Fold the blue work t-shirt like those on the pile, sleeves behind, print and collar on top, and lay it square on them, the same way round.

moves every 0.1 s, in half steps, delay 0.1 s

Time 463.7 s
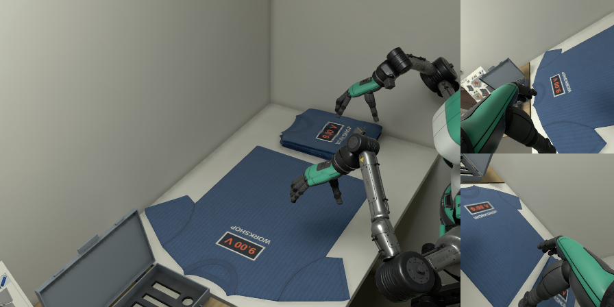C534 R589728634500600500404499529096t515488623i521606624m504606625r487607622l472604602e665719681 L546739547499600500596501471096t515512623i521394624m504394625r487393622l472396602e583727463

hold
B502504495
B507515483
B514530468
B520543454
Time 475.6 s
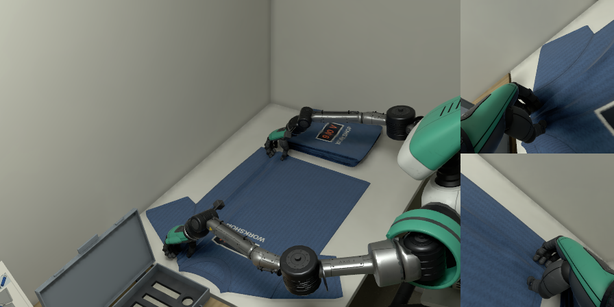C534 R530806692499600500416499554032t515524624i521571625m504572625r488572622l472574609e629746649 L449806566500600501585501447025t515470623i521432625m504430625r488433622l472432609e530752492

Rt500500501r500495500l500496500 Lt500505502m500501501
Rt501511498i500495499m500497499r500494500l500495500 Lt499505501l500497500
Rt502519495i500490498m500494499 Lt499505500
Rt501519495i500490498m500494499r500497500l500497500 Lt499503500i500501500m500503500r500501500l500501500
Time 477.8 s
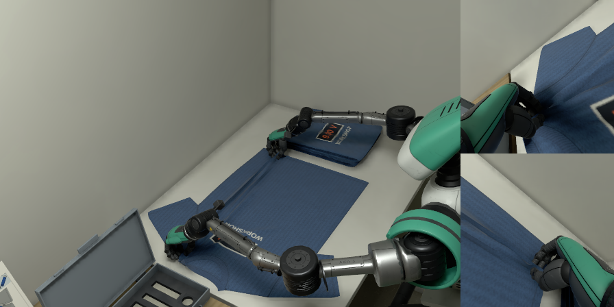C534 R530806692499600500416499554003t516542622i521559624m504560624r487557622l473559609e629746649 L449806566500600501585500447003t516459622i520441624m504440624r488443622l472442609e530752492

Ri499481493m501490497r500499500 Lt504472485l501501500
Rt505529484r500498500 Lt504471484i501520492r500502499
Ri500480492m501490496l500499500 Lm500509496l500502500
Rt505530483m500489496l500498500
Rr501499500 Li502521492
L500510498t505470484r500501500
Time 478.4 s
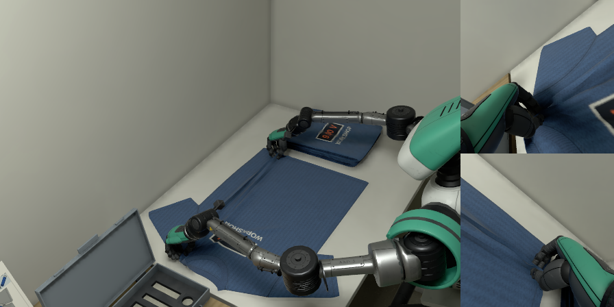C534 R530806692499600500416499554002t516542622i520559625m504559625r487555622l472556609e629746649 L450806566500600501584501446002t515458622i517441625m504442624r488446621l472444609e530752492

Rt504531483i500480492r500499500 Lm500510496
Li503521491r500501500l500501500
Rr500499500 Lt505469483i503522491m501510496r500501500
Ri498480491l500499500
Rt504532482 Lr500501500l500501500
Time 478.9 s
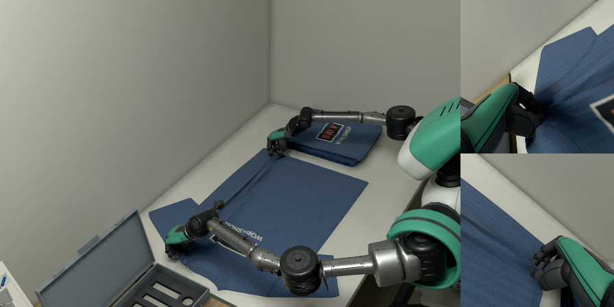C534 R530805692499600500416499554002t516541622i522558625m504559625r487554622l473555609e629746649 L450806565500600501585500447002t516458622i520441625m504442625r488446621l472445609e530752492

Lr500501500
Lm500510496
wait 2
R504504499 L499504496r500501500
R506496499 L501496494
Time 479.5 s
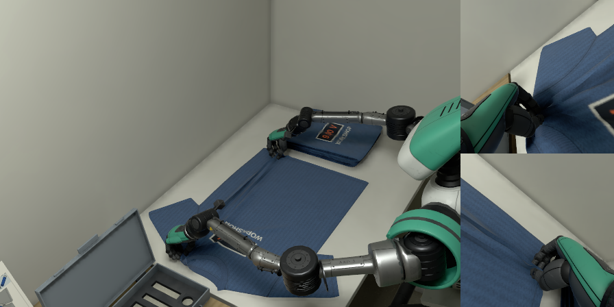C534 R530805692499600500416499554002t516542622i521558625m504559625r488554622l472555609e629746649 L450806566500600501584500446001t515458622i516441625m503443625r488448621l472446609e530752492

R510484496499500496500 L505482493t505469483i503523491
R511470494i499479491m501489495 L511468492498500500500m501510495
R517458489 L516456487t504469483i500524490m501511495l500501500
R522452488 L520452487r500501500
